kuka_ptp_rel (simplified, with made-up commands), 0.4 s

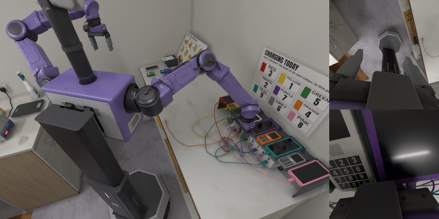R joints 109 30 -46 82 70 -51 -23, 328 -653 48, 0 0 -100, -81 -59 0, 24. L joints 156 43 60 107 97 120 -167, 388 172 487, 0 0 -100, 0 -100 0, 94. Torso joints 833. Base. Camera -364 -493 828, 68 30 -67, 33 -94 -9

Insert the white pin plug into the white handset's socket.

R: PTP_REL {A1 10.82, A2 -7.12, A3 -6.86, A4 12.76, A5 -0.20, A6 -1.35, A7 -3.17}
R: GRIP(35.8)
L: PTP_REL {A1 -0.01, A2 0.23, A3 -0.07, A4 0.21, A5 -0.06, A6 -0.11, A7 0.05}
SET_torso({t1 0.9})
